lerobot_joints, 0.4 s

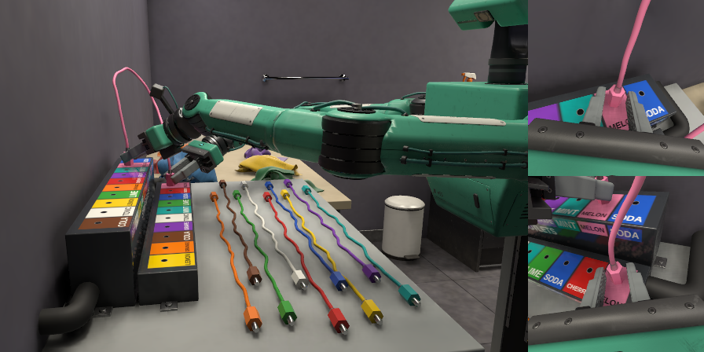R joints 81 53 -82 99 -123 34 31, 763 -224 71, 78 42 -47, 48 -88 0, 29. L joints 93 -1 -89 57 -129 42 48, 850 -166 138, 78 -41 -48, -46 -89 0, 30. Torso joints 521. Base. Camera 727 880 335, -16 -96 -23, -99 17 0
{"right_j1.pos": 81.4, "right_j2.pos": 53.3, "right_j3.pos": -82.4, "right_j4.pos": 98.9, "right_j5.pos": -122.6, "right_j6.pos": 33.6, "right_j7.pos": 31.4, "right_grip.pos": 27, "left_j1.pos": 93.1, "left_j2.pos": -1.2, "left_j3.pos": -88.8, "left_j4.pos": 56.5, "left_j5.pos": -129.2, "left_j6.pos": 42.3, "left_j7.pos": 48.0, "left_grip.pos": 27, "t1.pos": 520.5, "forward.pos": 0.0, "left.pos": 0.0, "turn_left.pos": 0.0}

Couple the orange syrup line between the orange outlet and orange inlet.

{"right_j1.pos": 82.9, "right_j2.pos": 56.4, "right_j3.pos": -83.5, "right_j4.pos": 102.6, "right_j5.pos": -122.2, "right_j6.pos": 33.8, "right_j7.pos": 32.4, "right_grip.pos": 27, "left_j1.pos": 94.2, "left_j2.pos": 3.5, "left_j3.pos": -88.6, "left_j4.pos": 66.1, "left_j5.pos": -131.8, "left_j6.pos": 46.1, "left_j7.pos": 52.9, "left_grip.pos": 27, "t1.pos": 519.2, "forward.pos": 0.0, "left.pos": 0.0, "turn_left.pos": 0.0}
